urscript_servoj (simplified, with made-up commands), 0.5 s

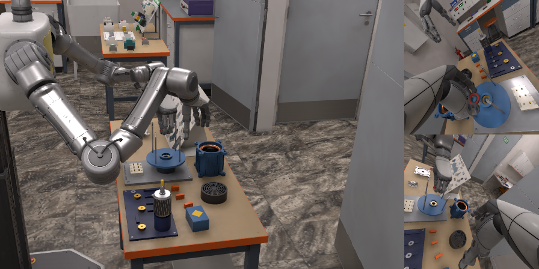R joints 31 48 -14 122 69 -87 -2, 590 -251 307, 0 0 -100, 62 79 0, 104, tips 9 -10 133, 25 112 135, 7 113 135, -11 113 131. L joints 37 35 -48 120 55 -72 0, 534 29 183, 0 0 -100, -31 95 1, 27, tips 15 -27 134, 26 -71 136, 7 -71 135, -11 -47 60. Torso joints 851. Base. Camera 289 -1644 963, 21 88 -43, 98 -22 4
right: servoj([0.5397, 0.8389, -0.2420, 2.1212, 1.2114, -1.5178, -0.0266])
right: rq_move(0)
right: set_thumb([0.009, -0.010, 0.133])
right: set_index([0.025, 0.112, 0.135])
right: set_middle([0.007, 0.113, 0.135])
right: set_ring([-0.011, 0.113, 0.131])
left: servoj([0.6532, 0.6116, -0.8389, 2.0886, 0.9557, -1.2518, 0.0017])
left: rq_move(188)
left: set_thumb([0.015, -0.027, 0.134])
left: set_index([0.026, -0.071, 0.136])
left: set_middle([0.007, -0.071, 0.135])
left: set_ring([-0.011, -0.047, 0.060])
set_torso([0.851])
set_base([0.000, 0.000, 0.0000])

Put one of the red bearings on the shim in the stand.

right: servoj([0.5388, 0.8390, -0.2410, 2.1216, 1.2122, -1.5171, -0.0267])
left: servoj([0.5983, 0.5144, -0.9293, 1.9194, 0.8474, -1.1229, -0.0819])
left: rq_move(225)
left: set_thumb([0.016, -0.041, 0.130])
left: set_index([0.025, -0.063, 0.133])
left: set_middle([0.007, -0.067, 0.133])
left: set_ring([-0.011, -0.046, 0.061])
set_base([0.000, 0.000, -0.0001])
